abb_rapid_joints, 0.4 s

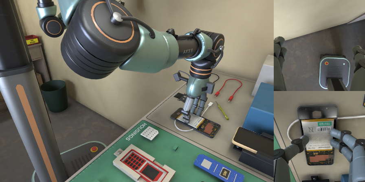R joints -18 46 105 44 -82 -6, 339 -431 24, 0 0 -100, 96 28 0, 41, tips 0 -29 145, 12 29 147, -12 29 147. L joints -4 2 129 1 -103 91, 440 242 161, 37 0 -93, 0 -100 0, 126, tips 0 75 145, 12 -74 147, -12 -74 147. Torso joints 794. Base. Camera -73 -733 398, 47 72 -51, 84 -54 0
T_ROB_R: MoveAbsJ [-18.3,46.1,104.8,43.8,-82.0,-5.7], vmax, fine, tool0;
T_ROB_R: g_MoveTo 41.2;
T_ROB_R: Set_thumb [0.0,-29.0,145.4];
T_ROB_R: Set_index [11.5,29.4,146.8];
T_ROB_R: Set_middle [-11.5,29.3,146.7];
T_ROB_L: MoveAbsJ [-4.2,1.6,129.4,1.3,-103.3,91.0], vmax, fine, tool0;
T_ROB_L: g_MoveTo 126.1;
T_ROB_L: Set_thumb [0.0,75.1,145.4];
T_ROB_L: Set_index [11.5,-74.1,146.5];
T_ROB_L: Set_middle [-11.5,-74.1,146.5];
Set_torso [793.9];
Set_base [0.0,0.0,0.0];

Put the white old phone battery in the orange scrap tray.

T_ROB_R: MoveAbsJ [-18.5,46.8,105.3,44.4,-82.1,-5.1], vmax, fine, tool0;
T_ROB_R: g_MoveTo 26.2;
T_ROB_R: Set_thumb [0.0,-21.7,143.7];
T_ROB_R: Set_index [11.5,23.6,145.7];
T_ROB_R: Set_middle [-11.5,23.5,145.6];
Set_base [-0.1,0.0,0.0];
